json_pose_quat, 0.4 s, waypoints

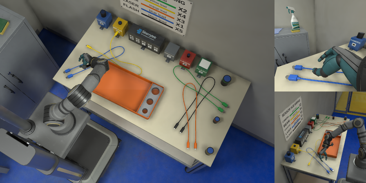R 405 101 73, -45 52 -73, 76 65 0, 15, tips 13 20 104, 13 59 105, 5 36 62. Base. Camera -44 -604 1619, 28 20 -94, 50 -87 -3
{"arm": {"position": [0.405, 0.101, 0.073], "rotation": [0.334, -0.388, -0.845, -0.153], "gripper": 0.015, "thumb": [0.013, 0.020, 0.104], "index": [0.013, 0.059, 0.105], "middle": [0.005, 0.036, 0.062]}, "base": [0.000, 0.000, 0.000]}

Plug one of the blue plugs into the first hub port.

{"arm": {"position": [0.344, 0.117, 0.041], "rotation": [0.352, -0.263, -0.893, -0.103], "middle": [0.005, 0.036, 0.063]}}
